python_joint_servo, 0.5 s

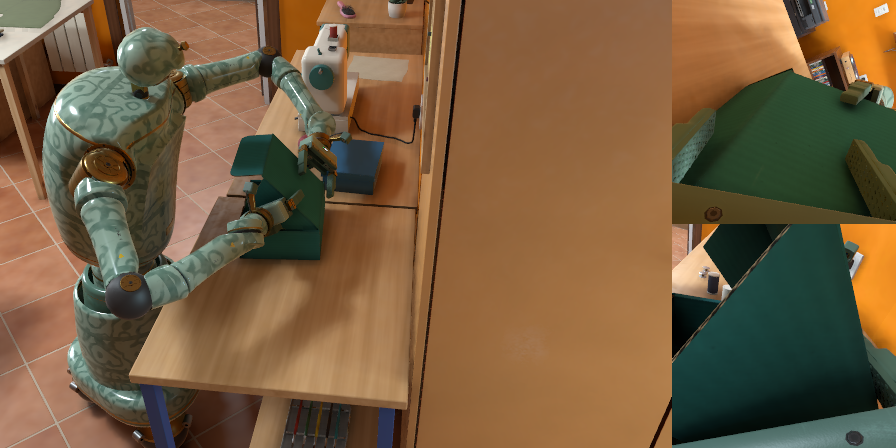R joints 72 59 -68 121 -59 27 -97, 497 -64 136, 19 96 -19, 87 -7 49, 99. L joints 115 46 -118 100 -5 36 119, 566 60 124, 9 -95 -30, -58 -30 76, 105. Torso joints 163. Base. Camera 806 -1396 1026, -10 81 -58, 99 13 0
right.servo_j([1.257, 1.032, -1.186, 2.119, -1.023, 0.478, -1.692])
right.gripper.move(0.099)
left.servo_j([2.015, 0.811, -2.051, 1.752, -0.081, 0.622, 2.077])
left.gripper.move(0.105)
torso.move(0.163)
base.move(0.000, 0.000, 0.000)

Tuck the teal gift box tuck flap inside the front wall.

right.servo_j([1.193, 1.107, -1.103, 2.136, -0.951, 0.544, -1.791])
right.gripper.move(0.106)
left.servo_j([2.020, 0.819, -2.062, 1.776, -0.069, 0.609, 2.102])
